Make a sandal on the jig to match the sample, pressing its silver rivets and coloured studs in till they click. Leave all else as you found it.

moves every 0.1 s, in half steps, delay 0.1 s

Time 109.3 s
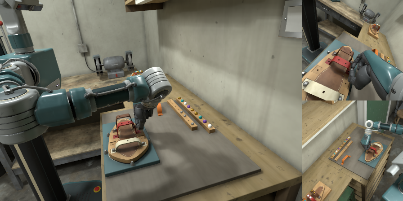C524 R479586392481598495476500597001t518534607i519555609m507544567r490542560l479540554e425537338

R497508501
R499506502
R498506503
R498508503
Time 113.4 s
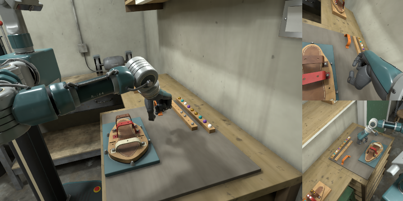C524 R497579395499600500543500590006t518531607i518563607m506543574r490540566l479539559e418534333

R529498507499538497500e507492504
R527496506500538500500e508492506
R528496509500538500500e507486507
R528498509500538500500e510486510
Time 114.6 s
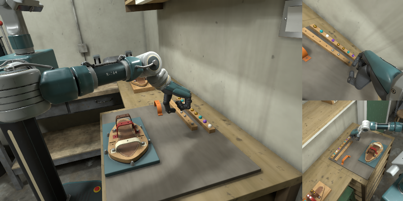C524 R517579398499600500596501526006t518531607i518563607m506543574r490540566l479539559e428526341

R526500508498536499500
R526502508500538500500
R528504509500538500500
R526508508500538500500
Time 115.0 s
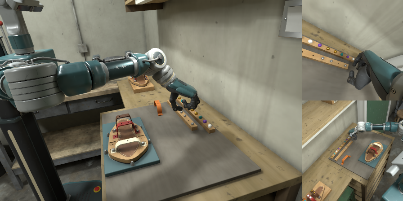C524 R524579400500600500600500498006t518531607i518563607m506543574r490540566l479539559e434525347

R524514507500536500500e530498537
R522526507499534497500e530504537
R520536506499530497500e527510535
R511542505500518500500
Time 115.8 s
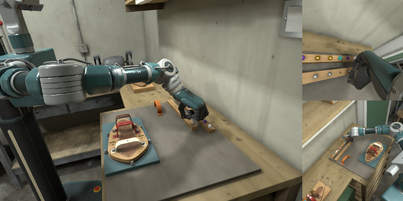C524 R531590401500600500594500466006t518531607i518563607m506543574r490540566l479539559e443528358

hold
R498506503
R499512502
R501518503
R501518503
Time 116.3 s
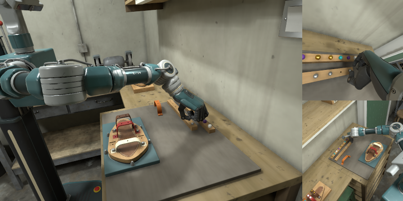C524 R531592401500600500594500466006t518531607i518563607m506543574r490540566l479539559e443529358

R498516503
R496510502
hold
hold
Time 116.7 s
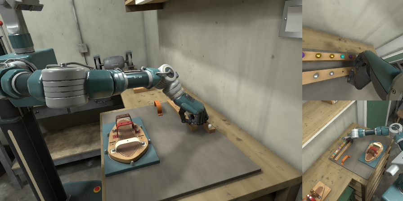C524 R531596401500600500594500466006t518531607i518563607m506543574r490540566l479539559e443530358

R499498502
hold
Rt500503500i500498501
Rt500505500i500496501
Ri500495500
Rt500498500i501494500
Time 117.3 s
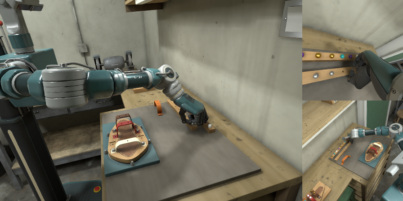C524 R531596401500600500594500466003t518534607i518561608m506543574r490540566l479539559e443530359

Ri501494500
Ri501495500
Rt500500499i500499499
R498496503t500504498i500498498m500500499r500500499l500500499
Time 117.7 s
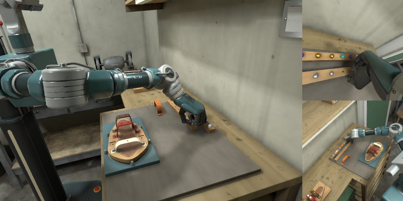C524 R531596401500600500594500466002t517532607i519554609m507543574r490540566l479539559e443530359

R499494502m500500497r500500497l501500497
R497490501t500502499
R497486501m500500497r500500497l501500498
R498482503m500500497r500501498l500501498
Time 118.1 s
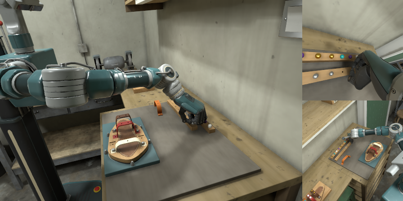C524 R531595401500600500594500466000t518534606i519555608m507543571r490540563l479539557e443530358

R498478503
R496472502
R491464499
R470458494e483478479
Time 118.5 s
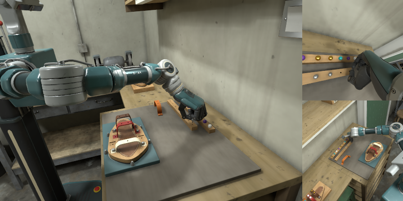C524 R531590401500600500594500466001t518534606i519555608m507543569r491541561l479540555e443528358

R445454489e470472463
R422456483e457474449
R409462482m500501499r499500499
R404464481t500502499i501496498r499501498l500500499
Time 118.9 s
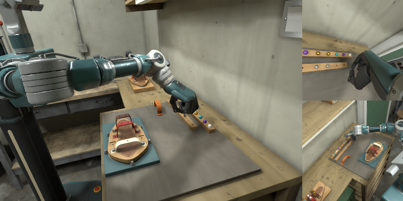C524 R521581399500600500594500466001t518534606i519555608m507543569r491541561l479540555e436523350

R404464481500502500500m500501498l500501498
R409466482501514498500t500503498i501495497m500500497r500501498
R416470484504528498500t500504498m500500497r500501498l500501498e460488470
R422472486505534496500i501494497m500500497r500501497l500501498
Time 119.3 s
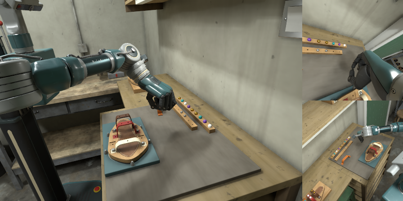C524 R500573394502600501592499462001t518534607i519555608m507544566r490542559l478541554e424521338

R425472486505536496500m500501498
R425472486505536496500t500504497
R425472486505536496500l500500499
R425476486505536496500
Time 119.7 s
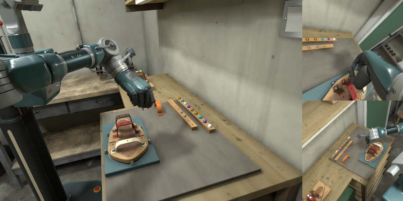C524 R484567390506600504579497439001t518534607i519555608m507545563r490543556l478542552e417519334

R424484487505536496500e474494485
R424500487505534496500e474498485
R430516486505534496500
R442540490505536496500
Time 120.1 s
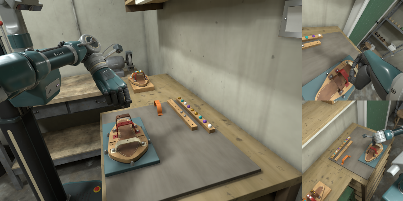C524 R468564387512599505561497421001t518534607i519555608m507545563r490543556l478542551e411518330

R458562494505536496500
R478574497505530496500t500503498i501495497
R488576499504524498500t500501499i501497498l501500501
R494562501501514498500m500499502r500500502l501499502e512518503
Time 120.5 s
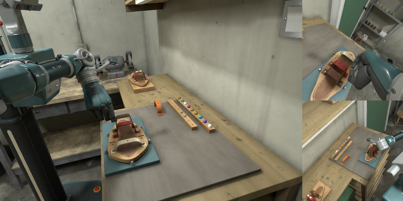C524 R459576385517598506539499408001t518534607i519555608m507545563r490543556l478542551e412523330

R498542503i500497498m500499503r500499503
R498520503500500500500m500499503l501499502
Rm500500502
hold
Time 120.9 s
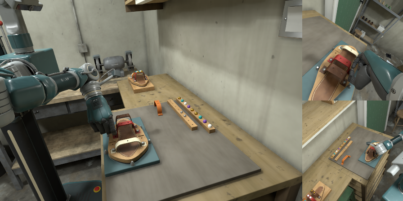C524 R459586385518598506533500406001t518534607i519555608m507544566r490542559l479541553e414527331

hold
R499500502
R499504502
R497508501
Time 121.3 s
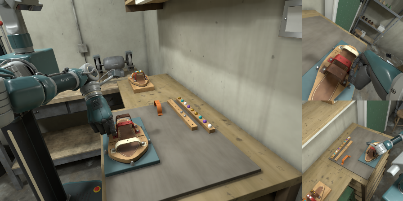C524 R459586385518598506533500406001t518534607i519555608m507544567r490542559l479540554e414527331

R499508502
R499508502
R498508503
R496506502
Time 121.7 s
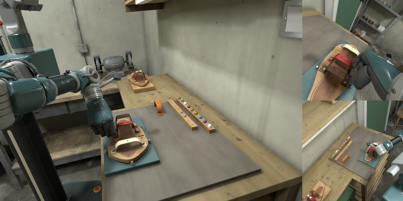C524 R459588384517598506533500406001t518534607i519555608m507544567r490542559l479540554e414527331

R499506502
R499504502
hold
hold
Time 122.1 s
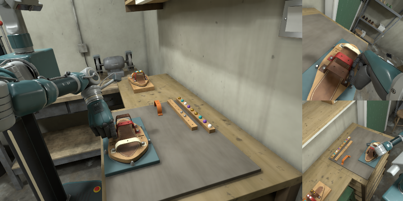C524 R459589384517598506533500406001t518534607i519555608m507544567r490542559l479540554e415528331

R499502502496500509500t499502498i501496497m500500501r500500501l500500501
R501506503494500520500t500507496i502492495
R504506505492502523500t501512493i503488492m500500499r500500499l500500499
R502506504493500522500t501513493i502487492m500500497r500501498l500501498e524484518
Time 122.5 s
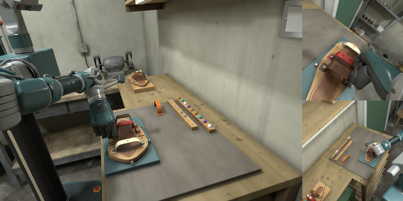C524 R459590384508600503533500406000t517534606i519555608m507544567r490542560l478540554e417528332

R501512503495500514500t502515491i503486491r500501497e516480516
R499518502t503518489i504484489m500501498l500501498e507492507
R502526501t503520487i504481487m500501498r500501498e506502506
R500532500t504523485i505479485
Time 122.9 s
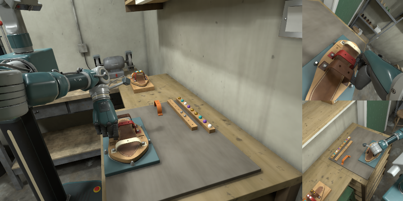C524 R458591385501600500533499406001t517534606i519555607m507545564r490543557l478542552e421524335

R500532500t504525484i506477483
Rt504527482i506475481
hold
hold
R503514499t502514492i503485492
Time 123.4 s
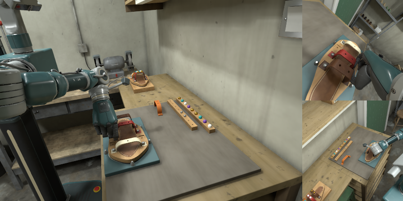C524 R458591385502600500533499406001t517535605i519556606m507545563r490543556l478542551e421524335

R501500498t500499500i500499500
R500496500i500501500
R502492501t500498500i500502500
R499478502t500498500i499503500
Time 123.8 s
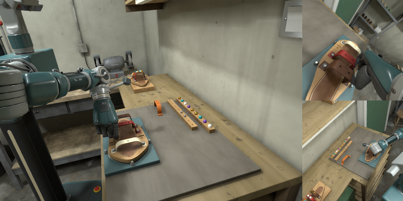C524 R459591385499600500533500406002t517534606i519556606m507545563r490543556l478542551e421524335

R498462503t500500499i500500499e493476500
R498450506t500495500i499507500m500499503r500499502l500499501e492460504
R502444511t499489500i498513501m500499507r500498505l500500503e493450507
R507446519500502500500t499485502i498517502m500498507r500499504l500499503e500446517
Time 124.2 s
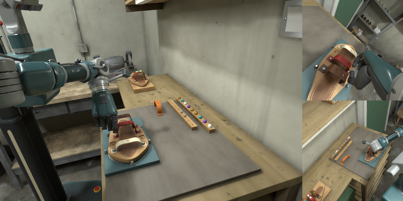C524 R459582385500600500533500406008t517530605i518561606m507544565r490543557l478541552e420519336

R512450525500504500500t497483509i497518507m499500506r500497504l501497504e508444527
R518456534500504500500t498485514i498517514m499500504r500498504l501498504e514442536
R524464543500504500500t499483515i499516516m500500503l501499503e525450546
R530478552500506500500t501482510i500516510m500500502r500500502e537466552
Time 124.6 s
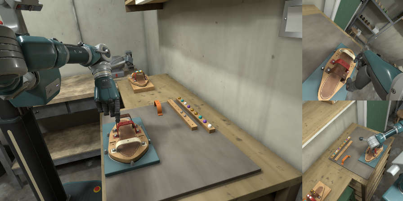C524 R463572391500600500531500405041t514509618i515586619m506544573r490540563l478539557e421506342

R536490558500506500500t503485504r500500502l500500502e544478556
R538498562500504500500t500492500i500508500e542472567
R538502562500504500500r500501501e538474569
R536504561501504498500e538488565
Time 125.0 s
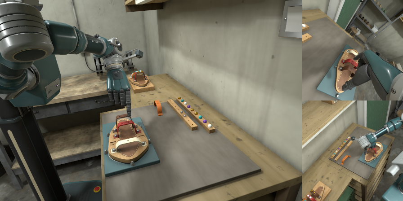C524 R471570403499600500527500404066t516492624i515601625m506544574r490540566l478539559e430499355

R536506561501506498500
R538506562501506498500
R538506562500504500500
R535506562501504498500
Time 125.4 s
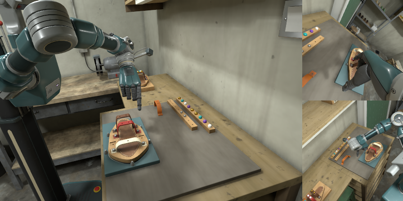C524 R480572416499600500523500403066t515491624i515602625m506544574r490540566l478539559e439498370

R535506562501506498500
R536506561
R538508562498504499500e523514569
R538508562499506497500e521516572
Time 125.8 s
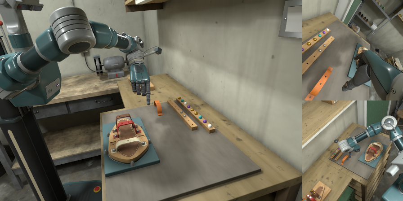C524 R488574430500600500519500402066t515491624i515602625m506544574r490540566l478539559e446501384

R536508561501506498500e517520567
R530514552
R524522540501502498500
R516526530
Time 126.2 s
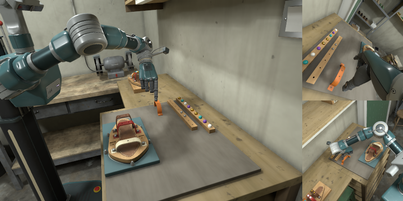C524 R496577442500600500516500401066t515491624i515602625m506544574r490540566l478539559e450505399

R512528522
R505528513
R501524506
R499514502
